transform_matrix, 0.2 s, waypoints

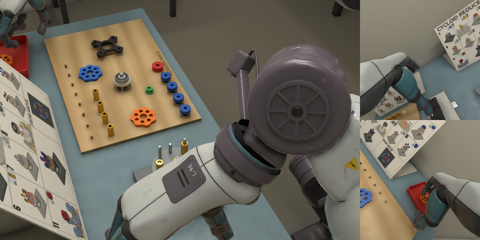R 814 -476 864, 1 0 -100, 91 42 1, 36, tips 23 20 141, 23 97 142, 9 54 93. L 734 276 1047, 0 0 -100, -100 0 0, 119, tips 22 14 152, 30 -130 154, 6 -130 154. Camera 824 529 1538, -27 -65 -72, -93 37 1
right matrix: -0.424 0.906 0.010 0.814 0.906 0.424 -0.002 -0.476 -0.006 0.009 -1.000 0.864; gripper: 0.036; thumb: 0.023 0.020 0.141; index: 0.023 0.097 0.142; middle: 0.009 0.054 0.093
left matrix: 0.000 -1.000 0.000 0.734 -1.000 0.000 -0.001 0.276 0.001 0.000 -1.000 1.047; gripper: 0.119; thumb: 0.022 0.014 0.152; index: 0.030 -0.130 0.154; middle: 0.006 -0.130 0.154

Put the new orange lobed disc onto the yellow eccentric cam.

right matrix: -0.218 0.976 0.010 0.766 0.976 0.218 -0.004 -0.459 -0.006 0.009 -1.000 0.866; gripper: 0.035; middle: 0.009 0.054 0.092
left matrix: 0.000 -1.000 0.000 0.734 -1.000 0.000 0.001 0.276 -0.001 0.000 -1.000 1.047
